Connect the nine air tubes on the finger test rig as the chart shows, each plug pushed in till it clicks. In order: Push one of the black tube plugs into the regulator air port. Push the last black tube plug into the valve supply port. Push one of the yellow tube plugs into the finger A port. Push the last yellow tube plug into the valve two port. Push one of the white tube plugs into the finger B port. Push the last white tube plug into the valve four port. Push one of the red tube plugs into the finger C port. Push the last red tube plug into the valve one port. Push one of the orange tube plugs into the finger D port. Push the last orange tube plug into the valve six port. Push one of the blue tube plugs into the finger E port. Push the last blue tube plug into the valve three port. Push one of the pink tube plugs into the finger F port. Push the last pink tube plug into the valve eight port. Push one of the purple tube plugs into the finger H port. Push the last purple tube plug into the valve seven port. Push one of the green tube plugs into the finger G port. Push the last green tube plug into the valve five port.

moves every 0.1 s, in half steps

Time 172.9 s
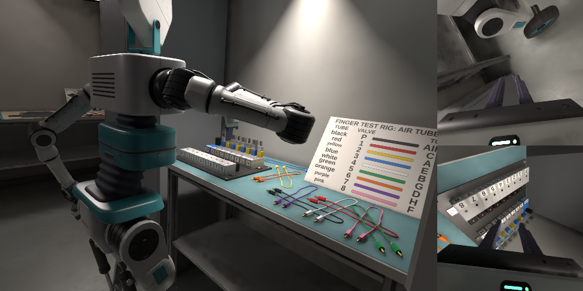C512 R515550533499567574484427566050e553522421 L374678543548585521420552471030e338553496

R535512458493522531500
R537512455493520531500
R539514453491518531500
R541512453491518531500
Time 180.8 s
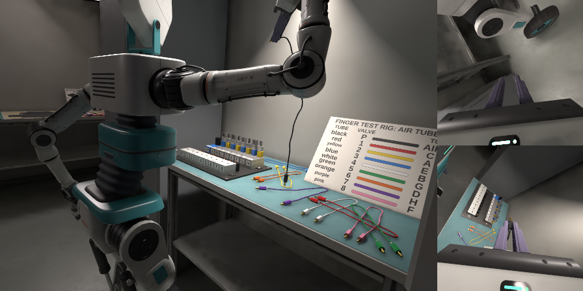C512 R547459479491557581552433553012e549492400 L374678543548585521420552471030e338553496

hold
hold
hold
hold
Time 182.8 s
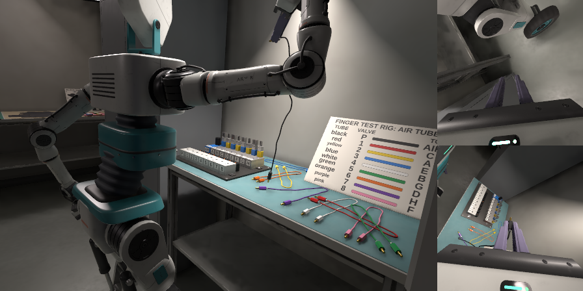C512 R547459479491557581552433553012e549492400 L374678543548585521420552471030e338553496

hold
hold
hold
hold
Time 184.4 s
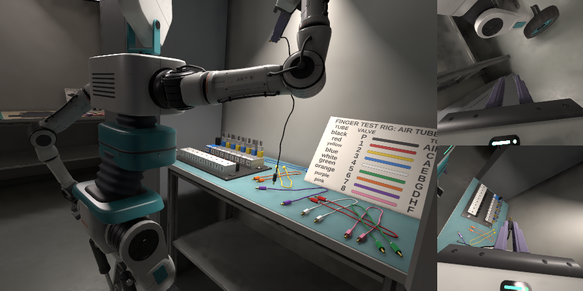C512 R547459479491557581552433553012e549492400 L374678543548585521420552471030e338553496

hold
hold
hold
hold
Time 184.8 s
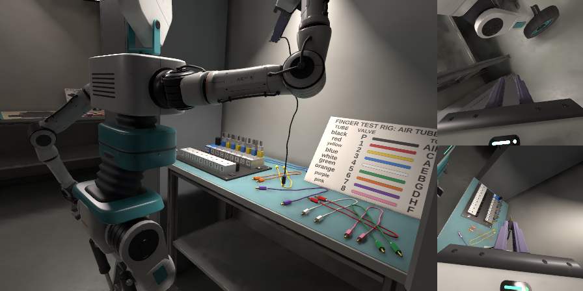C512 R547459479491557581552433553012e549492400 L374678543548585521420552471030e338553496

hold
hold
hold
hold
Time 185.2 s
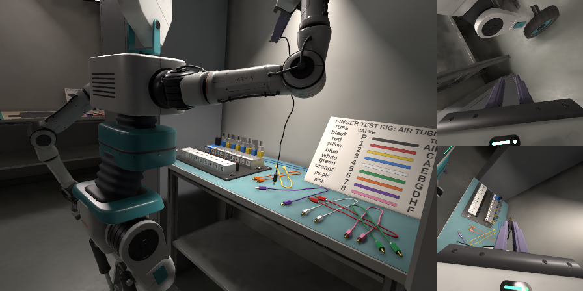C512 R547459479491557581552433553012e549492400 L374678543548585521420552471030e338553496

hold
hold
hold
hold
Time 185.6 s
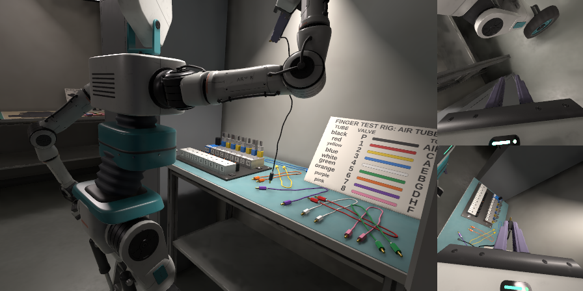C512 R547459479491557581552433553012e549492400 L374678543548585521420552471030e338553496

hold
hold
hold
hold
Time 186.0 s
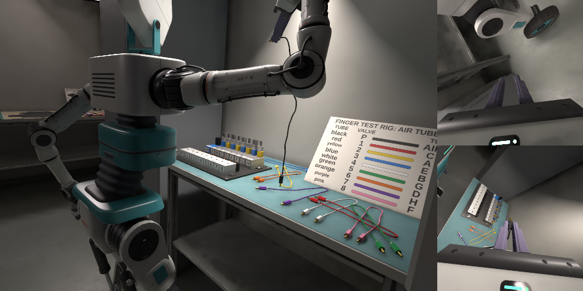C512 R547459479491557581552433553012e549492400 L374678543548585521420552471030e338553496

hold
hold
hold
hold
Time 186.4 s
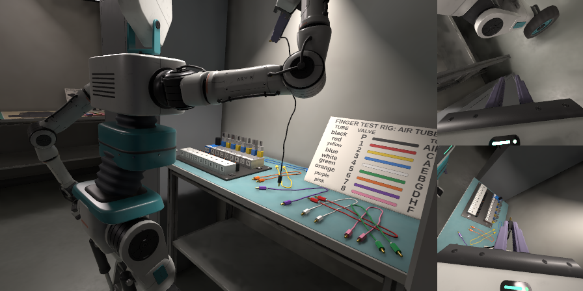C512 R547459479491557581552433553012e549492400 L374678543548585521420552471030e338553496

hold
hold
hold
hold
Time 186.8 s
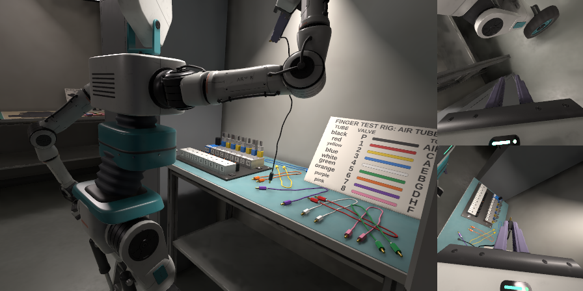C512 R547459479491557581552433553012e549492400 L374678543548585521420552471030e338553496

hold
hold
hold
hold
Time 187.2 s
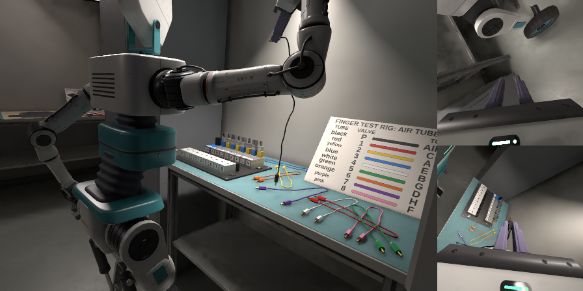C512 R547459479491557581552433553012e549492400 L374678543548585521420552471030e338553496

hold
hold
hold
hold
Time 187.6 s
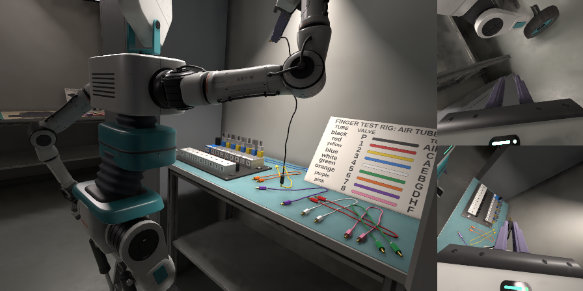C512 R547459479491557581552433553012e549492400 L374678543548585521420552471030e338553496

hold
hold
hold
hold
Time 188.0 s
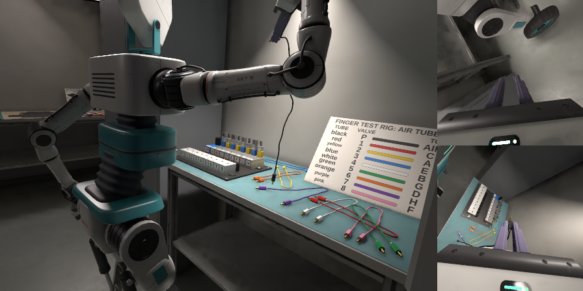C512 R547459479491557581552433553012e549492400 L374678543548585521420552471030e338553496

hold
hold
hold
hold
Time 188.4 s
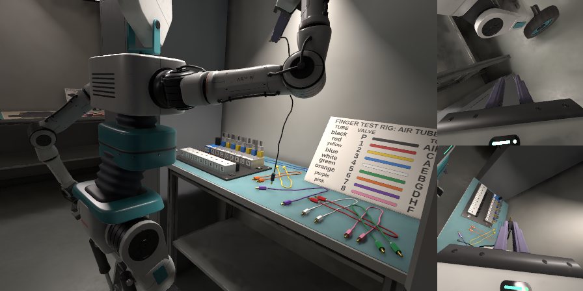C512 R547459479491557581552433553012e549492400 L374678543548585521420552471030e338553496

hold
hold
hold
hold
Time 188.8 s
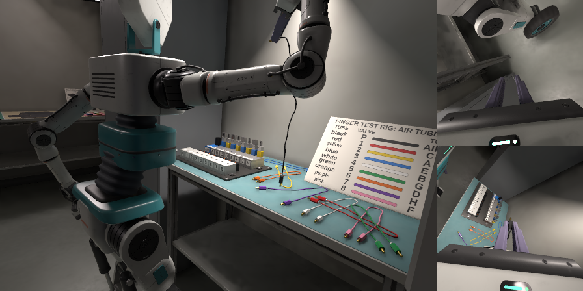C512 R547459479491557581552433553012e549492400 L374678543548585521420552471030e338553496

hold
hold
hold
hold
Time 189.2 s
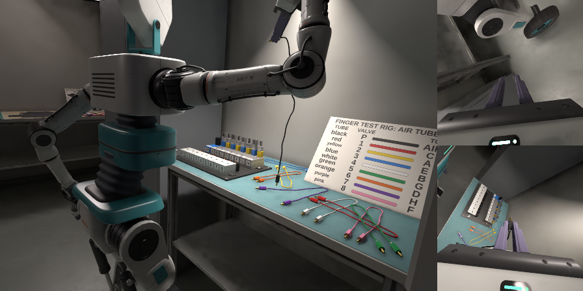C512 R547459479491557581552433553012e549492400 L374678543548585521420552471030e338553496

hold
hold
hold
hold
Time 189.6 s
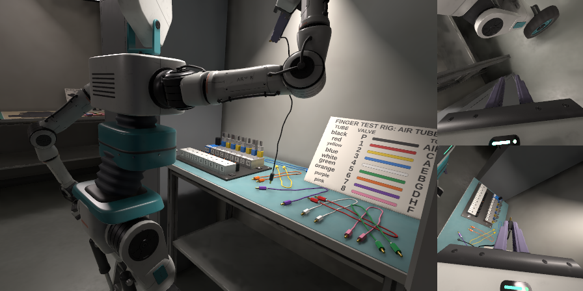C512 R547459479491557581552433553012e549492400 L374678543548585521420552471030e338553496

hold
hold
hold
hold
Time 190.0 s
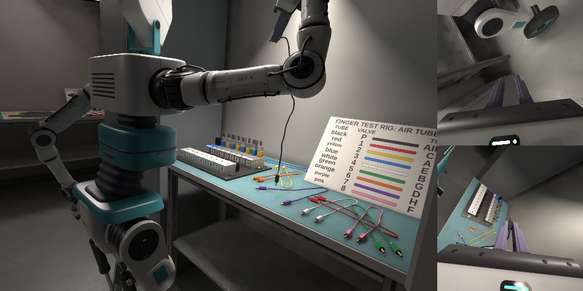C512 R547459479491557581552433553012e549492400 L374678543548585521420552471030e338553496

hold
hold
hold
hold
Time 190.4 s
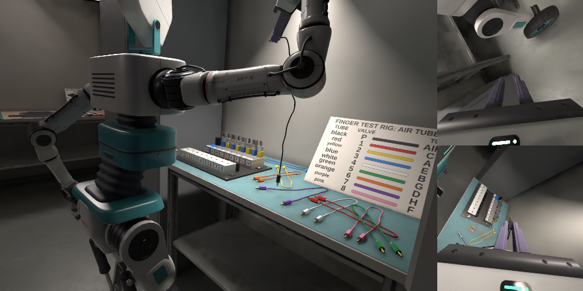C512 R547459479491557581552433553012e549492400 L374678543548585521420552471030e338553496

hold
hold
hold
hold
